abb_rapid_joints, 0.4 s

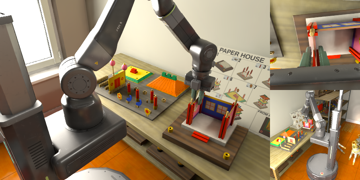R joints 26 43 94 0 41 -31, 455 -261 139, 2 0 -100, 9 -100 0, 18. Torso joints 416. Base. Camera -261 -605 651, 61 61 -52, 70 -72 -2
MoveAbsJ [25.6,43.4,94.3,0.4,41.4,-30.9], vmax, fine, tool0;
g_MoveTo 17.6;
Set_torso [416.3];
Set_base [0.0,0.0,0.0];

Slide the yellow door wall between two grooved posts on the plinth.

MoveAbsJ [22.8,36.5,95.6,0.3,47.0,-28.0], vmax, fine, tool0;
g_MoveTo 25.6;
